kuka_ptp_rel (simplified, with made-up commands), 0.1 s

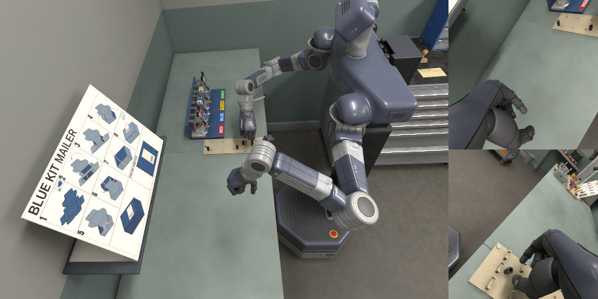R joints 40 57 -81 101 82 -74 -41, 392 -28 65, 1 0 -100, -8 100 -1, 11, tips 15 29 124, 15 65 125, 6 44 74, -9 41 66, -21 40 59. L joints 78 87 -63 96 92 -96 -7, 419 373 241, -24 11 -96, -88 40 26, 12, tips 15 -27 124, 15 -65 125, 7 -43 74, -10 -40 66, -22 -39 60. Torso joints 591. Base. Camera 410 880 1074, 8 -64 -77, -100 -2 -9

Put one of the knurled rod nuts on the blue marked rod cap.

R: PTP_REL {A1 0.05, A2 -0.12, A3 -0.16, A4 0.08, A5 -0.15, A6 0.10, A7 0.04}
L: GRIP(11.7)
